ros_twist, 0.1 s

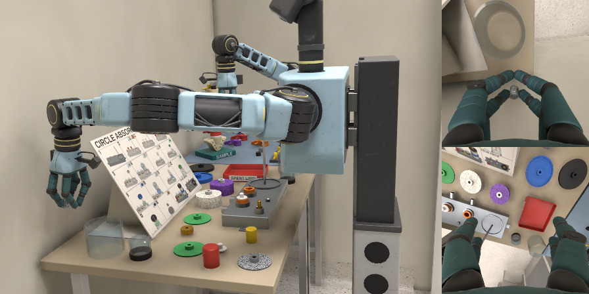R 362 -299 262, 0 0 -100, 34 -94 0, 112, tips 19 -66 131, 19 66 131, -19 66 131, -19 -66 131. L 609 266 138, 11 -1 -99, 12 99 0, 0, tips 19 5 130, 19 -9 130, -19 -16 131, -19 12 132. Base. Camera -75 1166 506, 30 -93 -23, -95 -29 -5

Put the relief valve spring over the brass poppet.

right_twist: {linear: {x: 0.000, y: 0.000, z: 0.000}, angular: {x: 0.00, y: 0.00, z: 0.00}}
right_gripper: {position: 0.112}
right_thumb: {thumb_x: 0.000, thumb_y: 0.000, thumb_z: 0.000}
right_index: {index_x: 0.000, index_y: 0.000, index_z: 0.000}
right_middle: {middle_x: 0.000, middle_y: 0.000, middle_z: 0.000}
right_ring: {ring_x: 0.000, ring_y: 0.000, ring_z: 0.000}
left_twist: {linear: {x: -0.084, y: -0.043, z: 0.162}, angular: {x: 0.08, y: 0.05, z: -0.73}}
left_gripper: {position: 0.000}
left_thumb: {thumb_x: 0.000, thumb_y: 0.000, thumb_z: 0.000}
left_index: {index_x: 0.000, index_y: 0.000, index_z: 0.000}
left_middle: {middle_x: 0.000, middle_y: 0.000, middle_z: 0.000}
left_ring: {ring_x: 0.000, ring_y: 0.000, ring_z: 0.000}
cmd_vel: {linear: {x: 0.000, y: 0.000}, angular: {z: 0.00}}
